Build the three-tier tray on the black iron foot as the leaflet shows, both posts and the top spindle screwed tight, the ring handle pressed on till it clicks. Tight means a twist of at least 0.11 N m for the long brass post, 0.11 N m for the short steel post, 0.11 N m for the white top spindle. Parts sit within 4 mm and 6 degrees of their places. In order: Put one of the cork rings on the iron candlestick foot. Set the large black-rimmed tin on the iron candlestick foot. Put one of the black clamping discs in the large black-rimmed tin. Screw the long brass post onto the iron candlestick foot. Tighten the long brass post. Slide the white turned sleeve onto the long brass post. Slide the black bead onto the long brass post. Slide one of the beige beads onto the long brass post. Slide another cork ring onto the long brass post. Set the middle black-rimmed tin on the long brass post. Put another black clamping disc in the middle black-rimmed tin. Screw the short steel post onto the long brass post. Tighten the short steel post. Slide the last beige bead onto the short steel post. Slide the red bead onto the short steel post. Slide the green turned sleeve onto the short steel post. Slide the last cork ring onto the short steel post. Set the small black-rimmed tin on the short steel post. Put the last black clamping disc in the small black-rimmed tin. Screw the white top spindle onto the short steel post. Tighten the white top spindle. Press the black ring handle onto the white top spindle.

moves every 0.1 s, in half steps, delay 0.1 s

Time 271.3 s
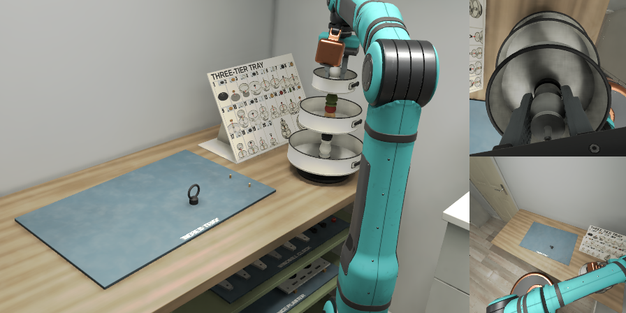C526 R578612618500600501594500466032

R501502497500632500500
R501502497501648502500
R501502497501654502500
R501502497503656501500
R501502497503656501500
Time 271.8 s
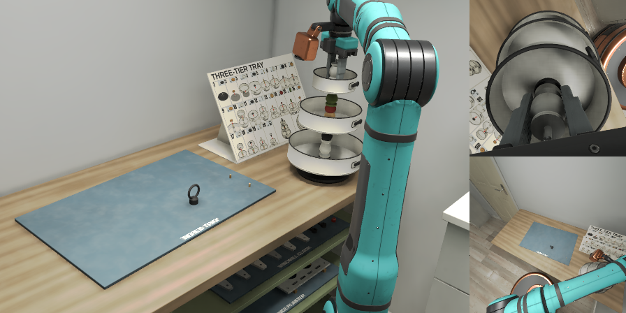C526 R578612618501600500539500408032

R499502498503656501500
R500502500503656501500
R500502500503656501500
R502502499503658501500
R502502499504658500500
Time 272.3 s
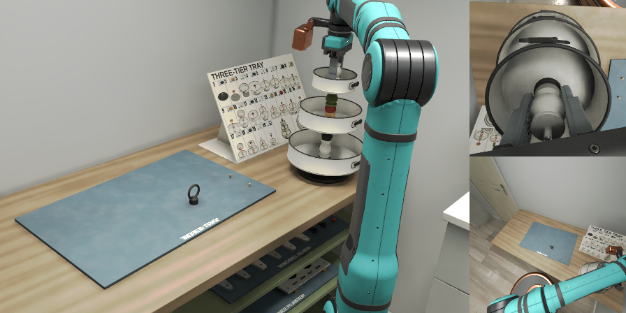C526 R578612618501600500442500418032

R502502499504658500500
R500502500504656500500
R502502499503656501500
R502502499502656499500
R502502499502658499500
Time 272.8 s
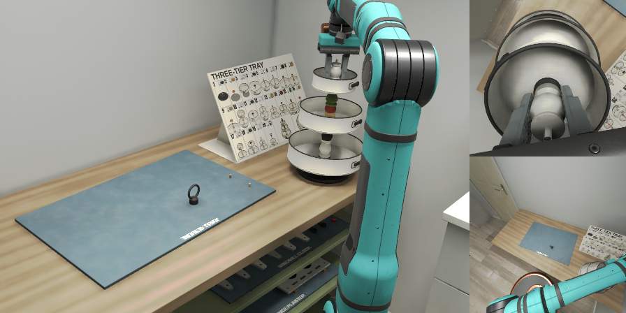C526 R578612618500600501400500506032

R502502499502658499500
R502502499502658499500
R502502499500656500500
R502502499501656502500
R502502499501656502500
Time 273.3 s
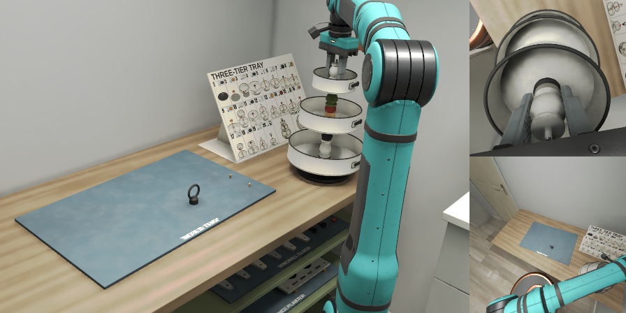C526 R578612618501600501453500588032

R502502499503658501500
R502502499503658501500
R502502499503658501500
R502502499503656501500
R502502499503656501500
